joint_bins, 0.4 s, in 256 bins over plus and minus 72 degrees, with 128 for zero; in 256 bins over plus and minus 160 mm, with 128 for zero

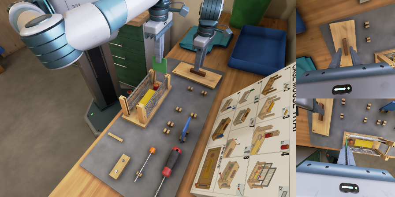R joints 97 4 -83 102 -81 96 -102, 480 100 973, -1 0 -100, 36 -93 0, 4. L joints 115 49 -125 114 -81 70 73, 549 293 870, 0 -1 -100, 26 -97 1, 34. Torso joints 617. Base. Camera 904 -269 1362, -55 38 -75, 63 78 -7

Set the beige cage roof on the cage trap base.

127 128 127 129 127 127 128 0 124 127 127 128 123 125 130 67 128 128 128 128
